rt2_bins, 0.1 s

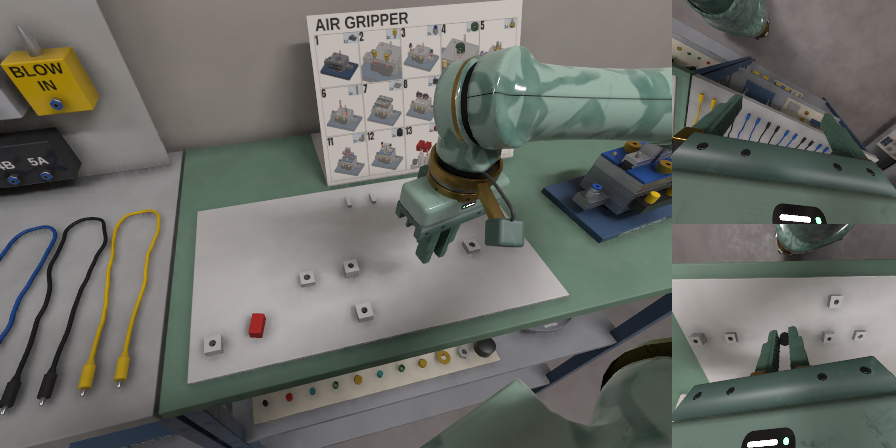R 329 -276 964, 1 1 -100, 5 100 1, 14. L 268 411 1123, 0 0 -100, 0 100 0, 110. Base. Head -29 49. Camera 157 -37 1317, 58 -32 -75, -48 -88 0

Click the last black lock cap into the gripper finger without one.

0 127 111 133 128 128 114 255 128 128 128 128 128 128 0 128 128 128 128 128
